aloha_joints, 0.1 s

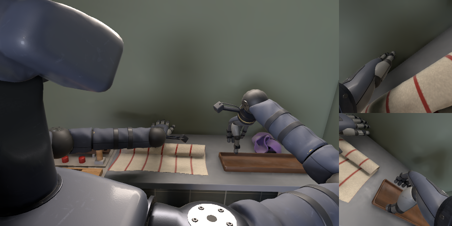R joints 83 63 -63 96 72 -77 26, 597 -351 953, 0 0 -100, 100 8 0, 69, tips 15 5 125, 21 88 126, 4 89 125, -12 89 122, -27 90 109. L joints 83 0 -92 67 16 -70 87, 729 -74 875, 52 4 -85, -85 -4 -52, 30, tips 55 -104 75, 27 -144 97, 4 -153 102, -17 -145 97, -39 -121 88. Torso joints 554. Base. Camera -140 -194 1320, 94 11 -33, 12 -99 2
[1.453, 0.004, -1.609, 1.162, 0.281, -1.216, 1.510, 0.31, 0.055, -0.104, 0.075, 0.027, -0.144, 0.097, 0.004, -0.153, 0.102, -0.017, -0.145, 0.097, -0.039, -0.121, 0.088, 1.441, 1.097, -1.105, 1.672, 1.260, -1.345, 0.453, 0.72, 0.015, 0.005, 0.125, 0.021, 0.088, 0.126, 0.004, 0.089, 0.125, -0.012, 0.089, 0.122, -0.027, 0.090, 0.109, 0.554, 0.000, 0.000, 0.000]

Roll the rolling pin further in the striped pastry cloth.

[1.436, -0.003, -1.616, 1.150, 0.257, -1.206, 1.527, 0.31, 0.055, -0.104, 0.074, 0.027, -0.144, 0.097, 0.004, -0.153, 0.102, -0.017, -0.145, 0.097, -0.040, -0.123, 0.085, 1.440, 1.097, -1.105, 1.672, 1.261, -1.345, 0.452, 0.71, 0.015, 0.005, 0.125, 0.021, 0.089, 0.126, 0.004, 0.088, 0.125, -0.012, 0.089, 0.122, -0.027, 0.091, 0.109, 0.554, 0.000, 0.000, 0.000]
